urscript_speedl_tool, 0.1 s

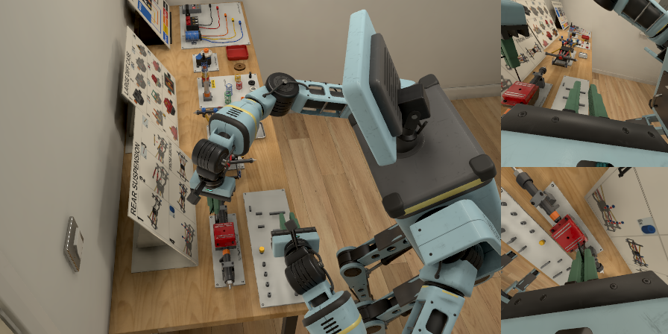R -95 997 777, 0 100 0, -96 0 29, 2. L 100 959 715, -13 28 95, 99 1 13, 16. Base. Camera 1147, 0 73 68, 100 0 0

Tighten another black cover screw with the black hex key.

speedl(in_tool([-0.001, -0.003, -0.030, 0.00, 0.00, 0.00]), a=5) # right
rq_move(255) # right
speedl(in_tool([0.000, 0.000, 0.000, 0.00, 0.00, 0.00]), a=5) # left
rq_move(218) # left
set_base([0.000, 0.000, 0.00])
